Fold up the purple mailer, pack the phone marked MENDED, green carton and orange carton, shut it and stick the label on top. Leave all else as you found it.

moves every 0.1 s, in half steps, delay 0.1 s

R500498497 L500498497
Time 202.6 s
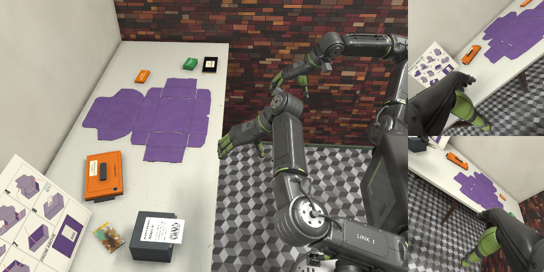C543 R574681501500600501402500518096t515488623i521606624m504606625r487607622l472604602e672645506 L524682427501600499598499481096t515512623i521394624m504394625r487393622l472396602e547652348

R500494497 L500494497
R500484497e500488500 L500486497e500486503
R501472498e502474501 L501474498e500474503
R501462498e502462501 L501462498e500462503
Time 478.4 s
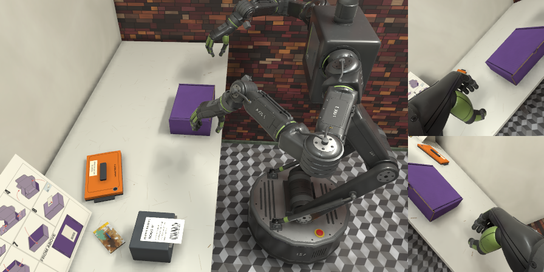C543 R511689592490600498403490479021t515529624i521565625m504565625r488566622l473568610e596658648 L499690464493600504591508460052t515487624i521420625m504419625r487419621l473417609e569647391

R503502503501498498500
hold
hold
hold
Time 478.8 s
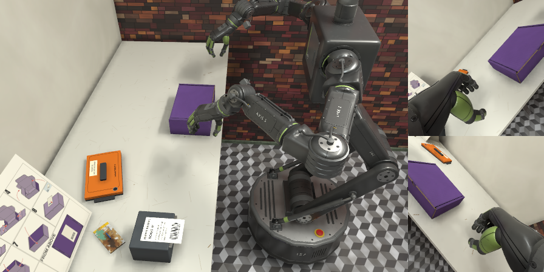C543 R511690593491600498403491479021t515529624i521565625m504565625r488566622l473568610e596658648 L498690463492600504591509460052t515487624i521420625m504419625r487419621l473417609e570647391

hold
L502498501
R503498497 L503498503
hold
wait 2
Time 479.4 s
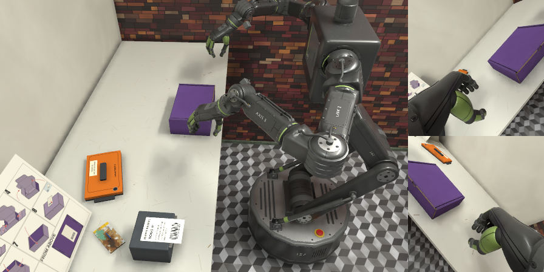C543 R511690592491600498403491479021t515529624i521565625m504565625r488566622l473568610e596658647 L498690464492600504591509460052t515487624i521420625m504419625r487419621l473417609e570647391

B496502505
B486506519
B474512536
B467515545
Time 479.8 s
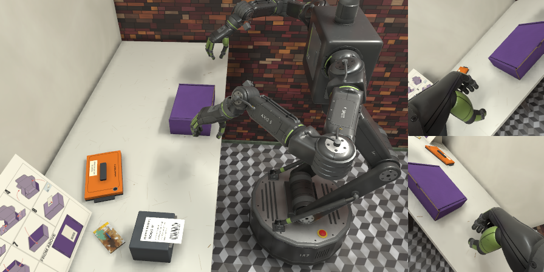C543 R511691587492600498404492475021t515529624i521565625m504565625r488566622l473568610e596658646 L503691458493600503593508463052t515487624i521420625m504419625r487419621l473417609e575647388

B469514541
B480509526
hold
hold
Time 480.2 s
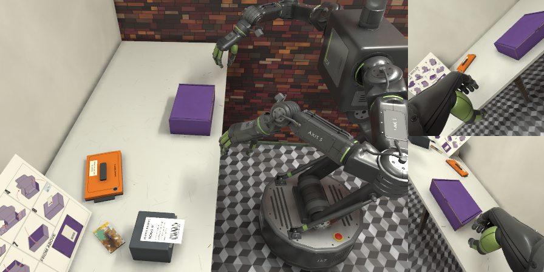C543 R519688568491600498407490465021t515529624i521565625m504565625r488566622l473568610e593658636 L524689438491600503596510473052t515487624i521420625m504419625r487419621l473417609e602647378

hold
hold
hold
hold
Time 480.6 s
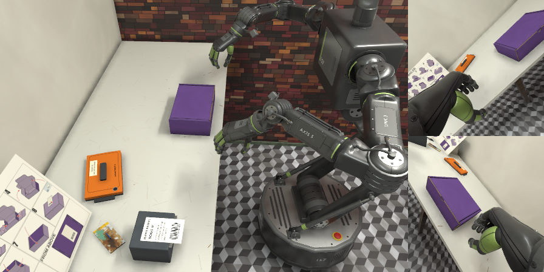C543 R515690570492600497407491465021t515529624i521565625m504565625r488566622l473568610e592658636 L520690441492600503596508473052t515487624i521420625m504419625r487419621l473417609e602647378

hold
hold
hold
hold
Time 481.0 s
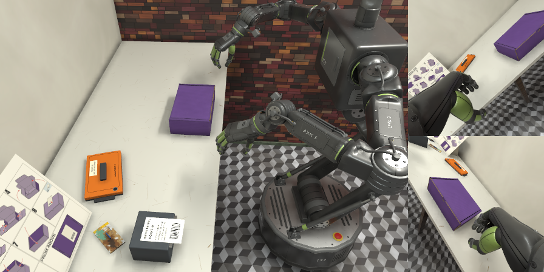C543 R516690570492600497407491465021t515529624i521565625m504565625r488566622l473568610e592658636 L521690440492600503596509473052t515487624i521420625m504419625r487419621l473417609e602647378

L491498479500498506500t500489500i500511500m500511500r500511500l500510500
L480496455502496510500t500496500i500502500m500501500r500506500l500506500
L470498430503494515500t501490499i500505499m500502499r500506500l500506500
L460498414503494518500t500497500i500505500m500505500r500504500l500504500
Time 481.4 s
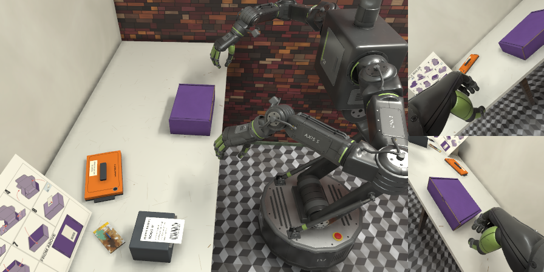C543 R516690570492600497407491465021t515529624i521565625m504565625r488566622l473568610e592658636 L517690434487599504596514475041t515481624i521426626m504424625r487426621l473424609e604646377

L455498405505492519500i500505500m500505500
L453496403503492521500t500498500i500504500
L454498406503492521500t500499500
L455498407503492521500t501492498i500505499m500502499l500501500
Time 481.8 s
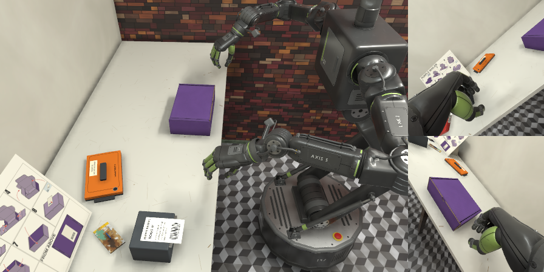C543 R516690570492600497407491465021t515529624i521565625m504565625r488566622l473568610e592658636 L506690413472596505594528481033t515477624i521430625m504428625r487430621l473428609e611645376

L456500406503492521500t500499500i500501500m500503500
L454498406503492521500t500495500i500502500m500502500
L454498409503492521500t499502502i500498501m500501501
L455498410502492520500t500496500i500502500m500501500
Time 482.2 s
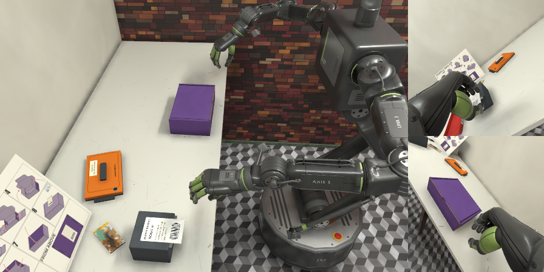C543 R516690570492600497407491465021t515529624i521565625m504565625r488566622l473568610e592658636 L495690393457590506589543487027t515473624i521433625m504430625r487430621l473428609e611646376

L464498425501492517500t500503500i500499500
L477500447501494511500t500502500
L491498474
L498496493500500503500
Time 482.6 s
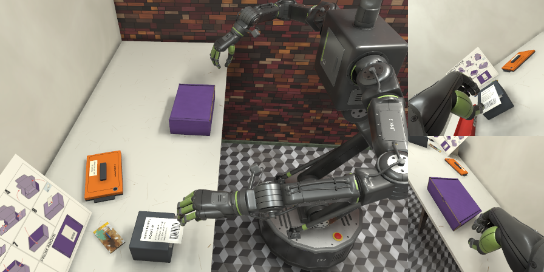C543 R516690570492600497407491465021t515529624i521565625m504565625r488566622l473568610e592658636 L488690378448585505585552492028t515474624i521432625m504431625r487430621l473428609e607650377

L502496501
hold
hold
hold
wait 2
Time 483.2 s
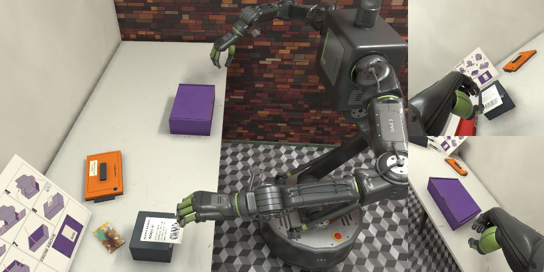C543 R516690570492600497407491465021t515529624i521565625m504565625r488566622l473568610e592658636 L488690378447585505584553492029t515475624i521431625m504431625r487430621l473428609e607650377

L500496503
hold
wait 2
L505508504499500510500
L505520507502500520500
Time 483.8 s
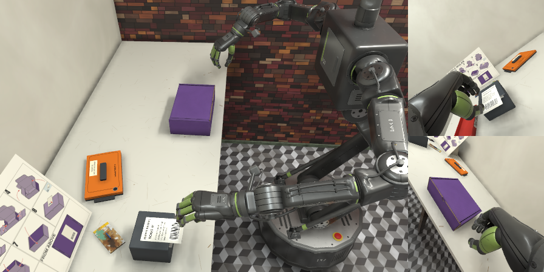C543 R516690570492600497407491465021t515529624i521565625m504565625r488566622l473568610e592658636 L487689378446584505584554492029t515475624i521431625m504431625r487430621l473428609e607651377

L505528504502500523500
L504526501503500521500
L507524498502498520500
L507522498500498521500e513584532
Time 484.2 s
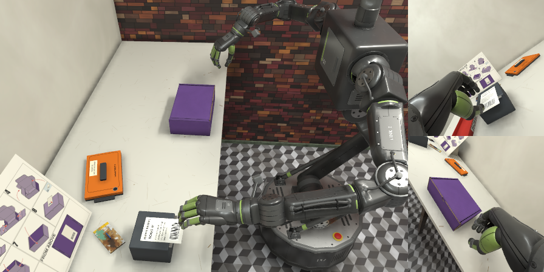C543 R516690570492600497407491465021t515529624i521565625m504565625r488566622l473568610e593658636 L487695379434574507574567493029t515475624i521431625m504431625r487430621l473428609e611668381

L506526500501500524500e509602549
L506538500501500533500e496632583
L506550500503500539500e478634607
L496548502503498537500e454602608
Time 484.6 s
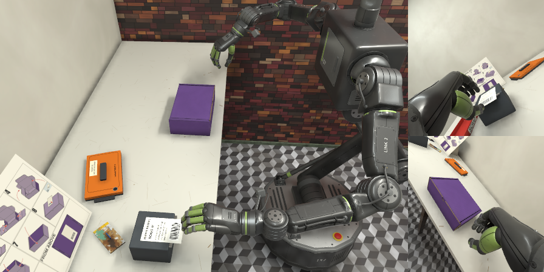C543 R516690570492600497407491465021t515529624i521565625m504565625r488566622l473568610e592658636 L487700379422562508561579494029t515475624i521431625m504431625r487430621l473428609e611686391

L482538509501498530500e437560591
L473520511501500517500e437522557
L467506509e451500524
L472498505
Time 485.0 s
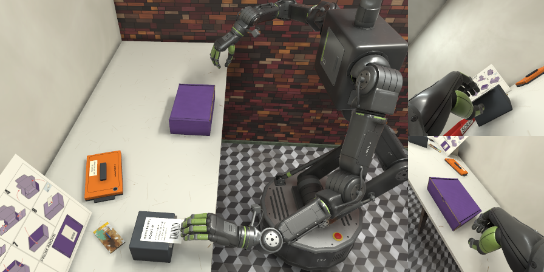C543 R516690570492600497407491465021t515529624i521565625m504565625r488566622l473568610e592658636 L484708379410543508543590496029t515475624i521431625m504431625r487430621l473429609e600701410

L483496501
L493496499
hold
hold
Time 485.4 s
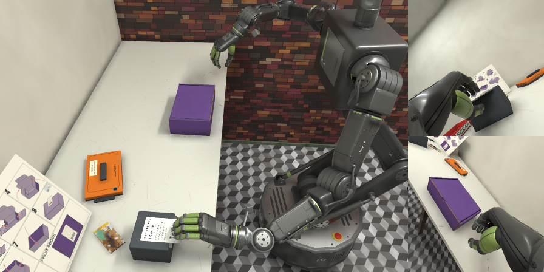C543 R516690570492600497407491465021t515529624i521565625m504565625r488566622l473568610e593658636 L479708380410543508543590496029t515475624i521431625m504431625r487430621l473429609e595700411

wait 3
L501498498
hold
hold
Lt500498500r500501500l500501500
Lt500495500i500504500m500504500r500505500l500505500
Lt500495500
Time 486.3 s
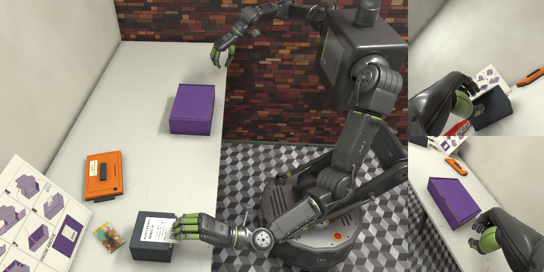C543 R516690570492600497407491465021t515529624i521565625m504565625r488566622l473568610e592658636 L479709379410543508543590496028t515474624i521432625m504431625r487431621l473429609e595700411

Lt500495500i500504500m500504500r500505500l500505500
Lt500495500i500504500m500505500r500505500l500505500
Lt500496500i500504500r500505500l500506500
Lt500496500i500504500m500505500r500505500l500506500
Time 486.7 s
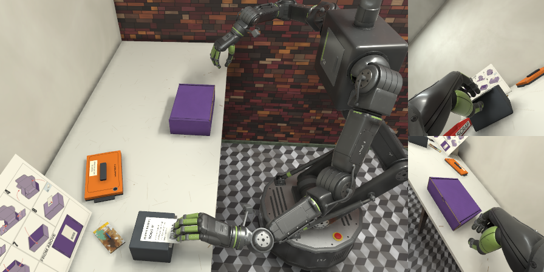C543 R516690570492600497407491465021t515529624i521565625m504565625r488566622l473568610e592658636 L479708379410543508543590496015t515468625i521437625m504438625r487438622l473437610e595700411

Lt500495500i500504500m500505500r500505500l500506500
Lt500495500i500504500m500505500r500505500l500506500
Lt500495500i500505500m500505500r500505500l500506500
Lt500495500i500505500m500499500r501505500l500505500
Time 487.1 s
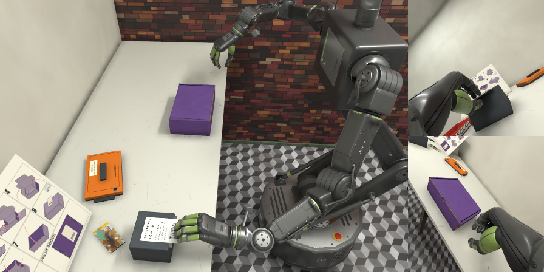C543 R516690570492600497407491465021t515529624i521565625m504565625r488566622l473568610e592658636 L479708379410543508543590496005t515462625i521442625m504442626r487444622l473444610e595700411

Lt500495500i500505500m500499500r501505500
Lt500498499i500501499m500502499r501501500
Lt500495497i500503498m500504499r500502499
Lt501490496i499505498m500505499r500503498
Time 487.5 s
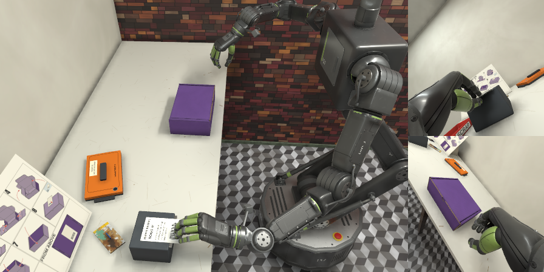C543 R516690570492600497407491465021t515529624i521565625m504565625r488566622l473568610e592658636 L479708379410543508542590496002t515460625i521443626m504443625r488445622l473447610e595700411

L503500500i499506498
Lt501491497
L503502500500500500500m500504498
L506498500i500506498
